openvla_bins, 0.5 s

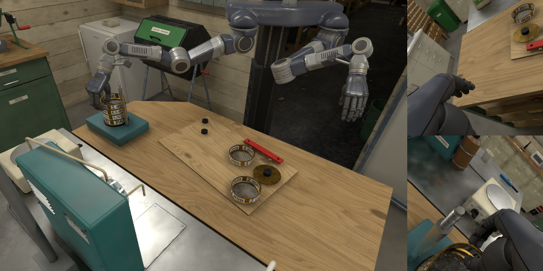R -413 -123 1074, -3 79 61, -44 54 -72, 18, tips 15 30 124, 21 62 125, 6 63 125, -10 41 59, -22 41 53. L 548 -100 1016, -2 80 60, 27 -58 77, 96, tips 15 12 123, 21 -106 124, 4 -106 125, -13 -107 122, -28 -104 102. Base. Camera 1593, 2 -79 -61

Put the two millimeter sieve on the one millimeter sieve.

128 117 119 128 128 128 66 128 128 128 129 128 128 128 128 128 128 127 133 128 127 131 128 128 128 128 128 128 255 128 128 128 128 128 128 128 128 128 128 128 128 128 128 128 128 128 128
